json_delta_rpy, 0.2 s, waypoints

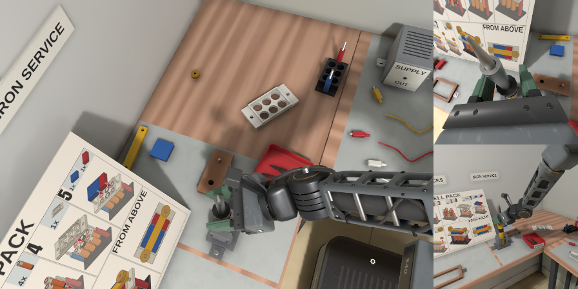R 584 7 173, 82 32 -47, 36 -93 -1, 48. Camera 480 141 828, 21 -36 -91, -94 -34 -8

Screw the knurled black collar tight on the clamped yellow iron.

{"arm": {"position": {"x": -15.1, "y": -6.2, "z": 5.9}, "rotation": {"roll": -0.4, "pitch": 0.0, "yaw": 0.3}}}
